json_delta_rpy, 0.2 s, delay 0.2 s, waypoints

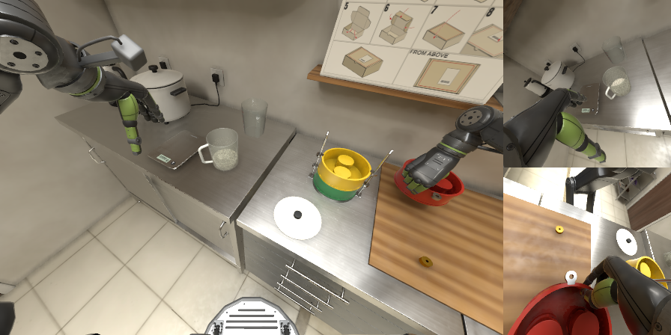R 438 -512 101, 14 -24 -96, -49 83 -27, 0, tips 15 41 123, 16 55 124, 7 44 67, -10 40 60, -21 40 54. L 433 231 317, 0 0 -100, -100 0 0, 96, tips 15 12 123, 21 -106 124, 4 -106 125, -13 -107 122, -28 -104 102. Base. Head 0 46. Camera 110 5 541, 69 0 -72, 0 -100 0

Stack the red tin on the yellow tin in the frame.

{"right": {"position": {"x": 1.7, "y": 2.1, "z": 82.2}, "rotation": {"roll": -0.2, "pitch": -0.3, "yaw": -16.1}, "thumb": {"thumb_x": 6.0, "thumb_y": 37.6, "thumb_z": -23.4}, "index": {"index_x": 8.8, "index_y": -36.9, "index_z": -25.1}, "middle": {"middle_x": 0.0, "middle_y": 0.6, "middle_z": -4.0}, "ring": {"ring_x": 0.0, "ring_y": 1.0, "ring_z": -2.6}, "little": {"little_x": 0.0, "little_y": 1.1, "little_z": -2.2}}, "left": {"position": {"x": -0.1, "y": 0.2, "z": -0.1}, "rotation": {"roll": 0.0, "pitch": -0.1, "yaw": 0.0}}, "base": {"forward": 0.1, "left": 0.0, "turn_left": 0.0}, "head": {"pan": 0.4, "tilt": -0.1}}
